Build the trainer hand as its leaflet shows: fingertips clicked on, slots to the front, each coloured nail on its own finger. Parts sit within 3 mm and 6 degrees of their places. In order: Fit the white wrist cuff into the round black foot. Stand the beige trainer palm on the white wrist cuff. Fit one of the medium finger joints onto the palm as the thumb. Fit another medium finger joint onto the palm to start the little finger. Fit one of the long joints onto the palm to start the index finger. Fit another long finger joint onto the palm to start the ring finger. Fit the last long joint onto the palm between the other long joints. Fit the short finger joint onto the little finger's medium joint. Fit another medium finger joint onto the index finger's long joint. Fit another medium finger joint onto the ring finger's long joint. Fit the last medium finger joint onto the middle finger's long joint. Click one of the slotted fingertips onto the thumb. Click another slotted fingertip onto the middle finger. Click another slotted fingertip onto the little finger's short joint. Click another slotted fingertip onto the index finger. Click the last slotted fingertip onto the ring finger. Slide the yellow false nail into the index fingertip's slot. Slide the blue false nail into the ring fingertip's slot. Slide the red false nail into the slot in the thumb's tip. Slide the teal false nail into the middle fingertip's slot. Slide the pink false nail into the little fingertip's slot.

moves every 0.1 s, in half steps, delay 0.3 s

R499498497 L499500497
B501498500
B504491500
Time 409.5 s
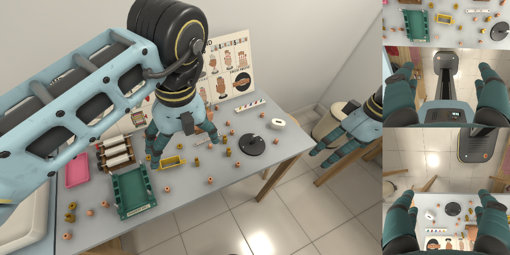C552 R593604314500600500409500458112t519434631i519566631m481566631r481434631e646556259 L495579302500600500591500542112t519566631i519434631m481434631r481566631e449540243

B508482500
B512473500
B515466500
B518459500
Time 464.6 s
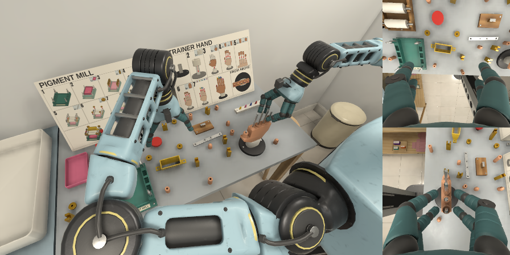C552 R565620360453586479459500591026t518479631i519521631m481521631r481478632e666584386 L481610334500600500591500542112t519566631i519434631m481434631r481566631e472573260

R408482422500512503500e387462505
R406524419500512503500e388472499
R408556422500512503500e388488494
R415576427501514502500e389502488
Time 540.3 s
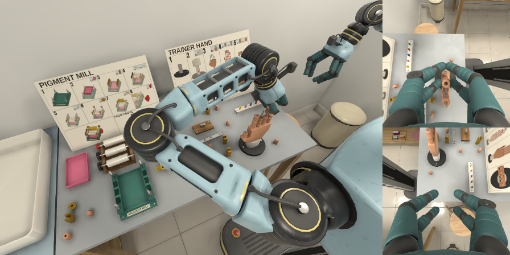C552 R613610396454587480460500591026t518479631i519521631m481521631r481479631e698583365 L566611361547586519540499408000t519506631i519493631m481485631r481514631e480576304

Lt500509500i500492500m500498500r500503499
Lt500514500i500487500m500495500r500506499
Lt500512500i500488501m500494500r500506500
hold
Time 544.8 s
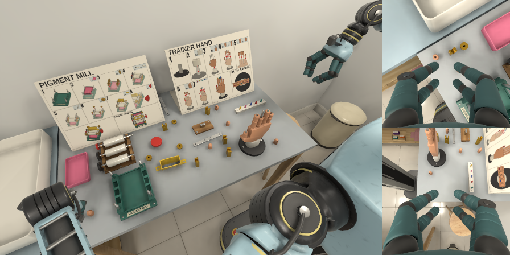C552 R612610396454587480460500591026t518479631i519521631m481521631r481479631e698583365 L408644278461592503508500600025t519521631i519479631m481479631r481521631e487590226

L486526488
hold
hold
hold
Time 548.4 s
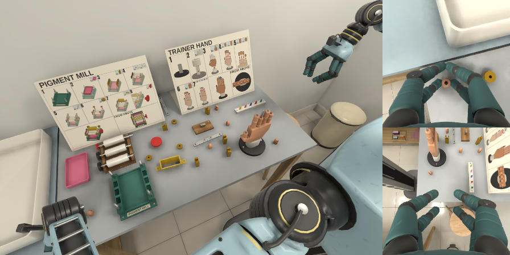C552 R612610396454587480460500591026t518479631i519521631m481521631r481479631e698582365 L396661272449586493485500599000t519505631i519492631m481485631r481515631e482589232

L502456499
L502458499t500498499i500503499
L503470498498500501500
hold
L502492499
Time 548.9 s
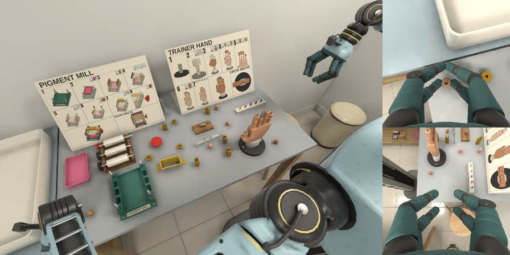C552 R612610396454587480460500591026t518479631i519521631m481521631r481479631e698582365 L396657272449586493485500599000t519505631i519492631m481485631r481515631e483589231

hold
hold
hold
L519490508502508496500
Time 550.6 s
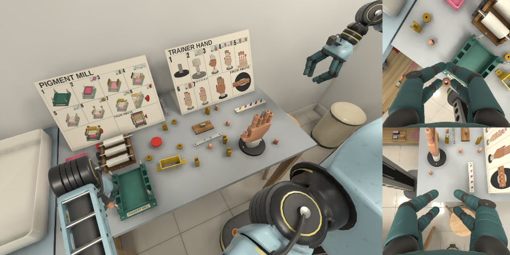C552 R612610396454587480460500591026t518479631i519521631m481521631r481479631e698582365 L433637292481598510548501588000t519505631i519492630m481485631r481515631e488590225

L630464566487564487500e467492546
L630464566490564490500
L630462566493566495500
L630462566496566495500
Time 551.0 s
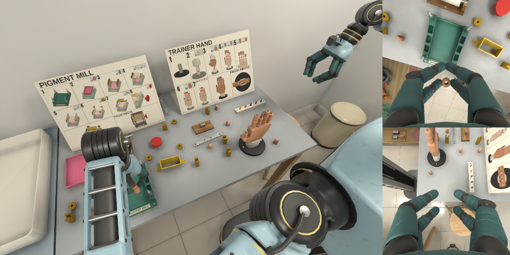C552 R612610396454587480460500591026t518479631i519521631m481521631r481479631e698582365 L454630303493600506576501565000t519505631i519492630m481485631r481515631e484588229

L632462564500566497500
L632464564502564499500
L631464563506564498500
L631464563509564498500
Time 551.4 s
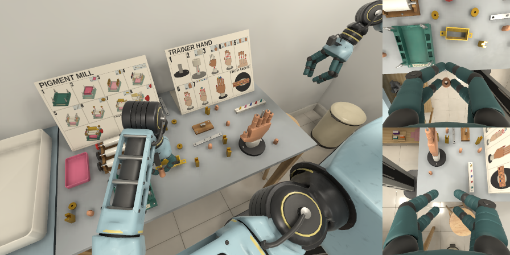C552 R612610396454587480460500591026t518479631i519521631m481521631r481479631e698583365 L477624315498600503595501530000t519505631i519492630m481485631r481515631e479586238

L631464563513566497500
L631464563516566495500e484462594
L631464563519566492500e492458593
L631464563523564490500
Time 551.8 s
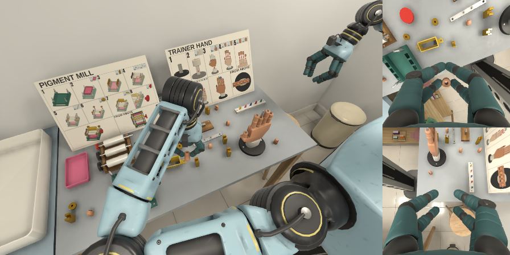C552 R612610396454587480460500591026t518479631i519521631m481521631r481479631e698583365 L498618326499600506600501495000t519505631i519492630m481485631r481515631e473582251

L629462564523564487500
L629464564523564484500
L628464562525564480500
L628464562526564477500i500504499
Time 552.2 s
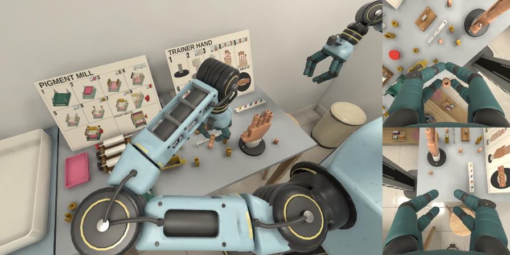C552 R612610396454587480460500591026t518479631i519521631m481521631r481479631e698582365 L519613337506599515591501459000t519505631i519492630m481485631r481515631e471576266

L625464562525564473500e521486585
L622464562523564471500
L611470558521558471500
L598478550517550474500
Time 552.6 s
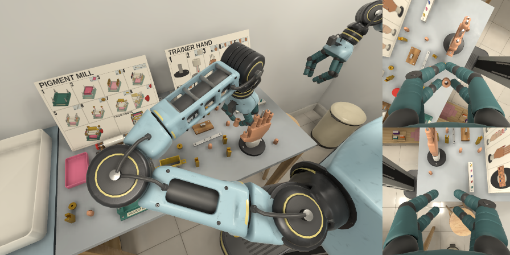C552 R612610396454587480460500591026t518479631i519521631m481521631r481479631e698582365 L539607347522595522572500430000t519505631i519492630m481485631r481515631e473572282

L572494537512536480500
L547510521509524485500
L523512510
L510508503
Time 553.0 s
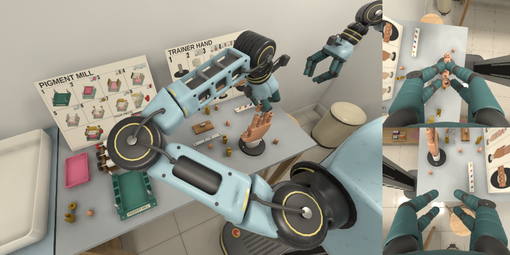C552 R613610396454587480460500591026t518479631i519521631m481521631r481479631e698583365 L557602357542589521547499412000t519505631i519492631m481485631r481515631e477571295

hold
hold
hold
L500500497
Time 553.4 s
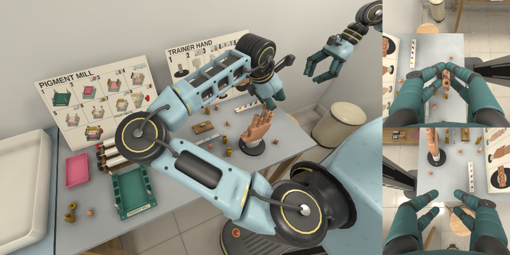C552 R612610396454587480460500591026t518479631i519521631m481521631r481479631e698583365 L561604359547586520540500408000t519505631i519492631m481485631r481515631e478573300

hold
L499500496
hold
L498500497
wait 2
L499502496
L499506496
L498512497
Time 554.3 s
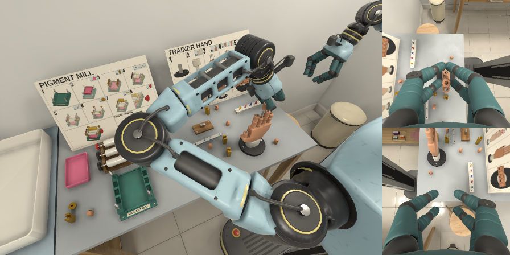C552 R612610396454587480460500591026t518479631i519521631m481521631r481479631e698583365 L561604359547586520540500408000t519505631i519492631m481485631r481515631e478574300

L498516497
L498516497
hold
hold
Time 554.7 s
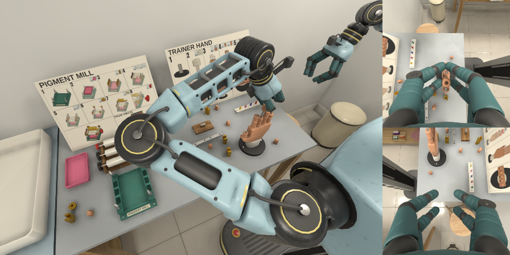C552 R612610396454587480460500591026t518479631i519521631m481521631r481479631e698583365 L561605359547586520540500408000t519505631i519492631m481485631r481515631e478574299

hold
L500500497
Li500503499
hold
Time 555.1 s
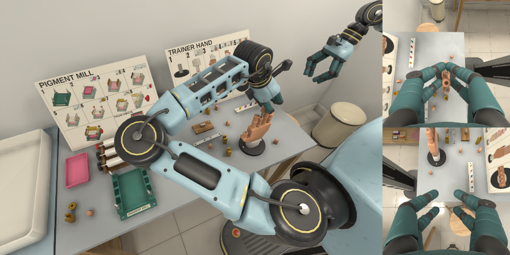C552 R612610396454587480460500591026t518479631i519521631m481521631r481479631e698583365 L561607359547586520540500408000t519505631i519492631m481485631r481515631e478575299

L500506497i500503498
L500516497
L500526497
L499532498i500503499
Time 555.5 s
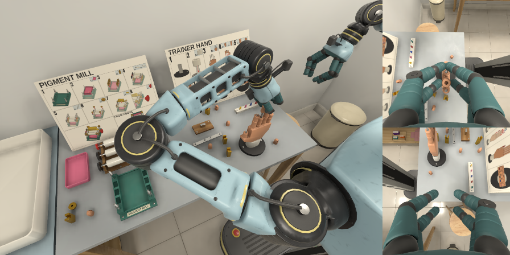C552 R612610396454587480460500591026t518479631i519521631m481521631r481479631e698583365 L561607359547586520540500408000t519505631i519492631m481485631r481515631e478575299

L499532496
L498528497498500501500
L500520497t500500499i500502499m500503499r500497499
Lt500507500i500496500m500500499r500500499
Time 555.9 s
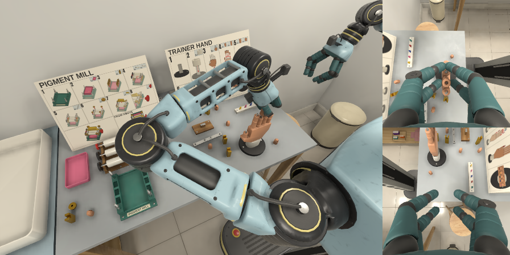C552 R612610396454587480460500591026t518479631i519521631m481521631r481479631e698583365 L561611359547586520540500408000t519505631i519492630m481485631r481515631e477576299

Lt500514501i500489501m500495500r500504500
Lt500515501i500487501m500494500r500506500
hold
Lt500504500i500495500
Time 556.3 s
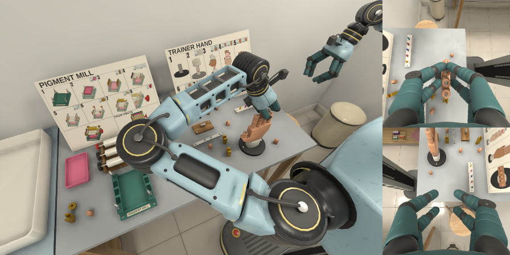C552 R612610396454587480460500591026t518479631i519521631m481521631r481479631e698583365 L561615359547586520540499408002t519509630i519490630m481484631r481516631e477578299

Lr500501500
hold
L498488497
L498470497500498500500
L492456496500484500500
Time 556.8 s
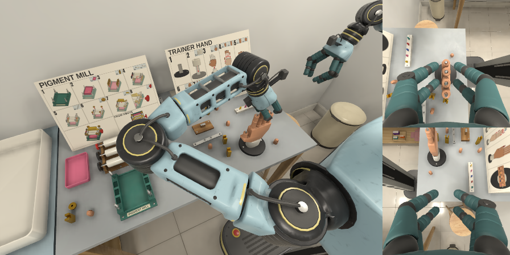C552 R612610396454587480460500591026t518479631i519521631m481521631r481479631e698583365 L561615359547586520540499408026t519521631i519479631m481479631r481521631e477578299

L483450495498462504500e499458483
L474456493495440507500
L467468493495426509500
L465482494493420508500t500497499i500504499m500503499r500496499
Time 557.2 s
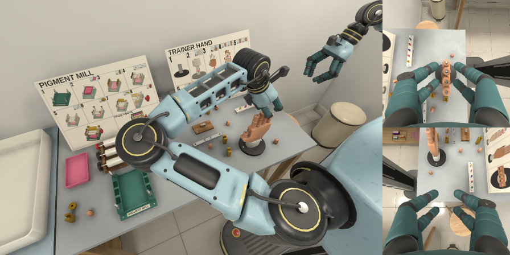C552 R612610396454587480460500591026t518479631i519521631m481521631r481479631e698583365 L561611359547586521542499409026t519521631i519479631m481479631r481521631e477577299

L463492496493416508500t500492498i500511497m500510497r500489497
L463498496491416507500t500497499i500505499m500504499r500495499
L464500493489416506500t500501501i500498501m500499501r500502501
L463502496489416506500
